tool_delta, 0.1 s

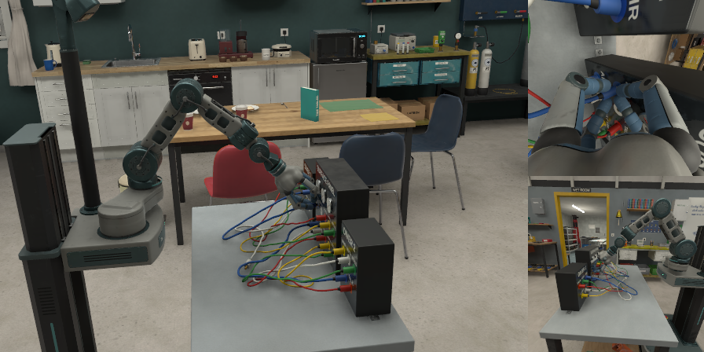R 142 714 1671, 67 74 6, 59 -48 -65, 14, tips 0 -25 156, 14 0 152, 0 8 149, -23 0 155. Base. Camera 862, -1 35 94, 100 3 0

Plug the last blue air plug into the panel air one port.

R503503495501501499504t500500500i499500499m500504502r500500500 B500500500
